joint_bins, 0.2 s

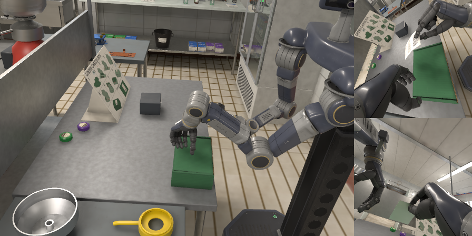R joints -45 -14 4 101 56 46 -51, 470 -54 204, 96 13 -25, 27 -14 95, 0, tips 15 43 124, 17 53 125, 6 45 63, -10 42 56, -22 42 51. L joints -12 45 10 81 17 -113 -54, 519 99 167, -10 18 -98, -38 90 21, 47, tips 15 -16 124, 21 -78 125, 4 -78 125, -13 -79 121, -28 -80 109. Torso joints 609. Base. Camera 628 972 840, -6 -85 -53, -100 3 6

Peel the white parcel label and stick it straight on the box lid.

121 144 108 94 124 168 134 1 128 128 128 128 128 128 128 128 128 128 128 128 128 128 128 128 128 128 128 128 128 128 124 128 128 128 128 128 128 128 128 128 128 128 128 128 128 128 128 128 128 128
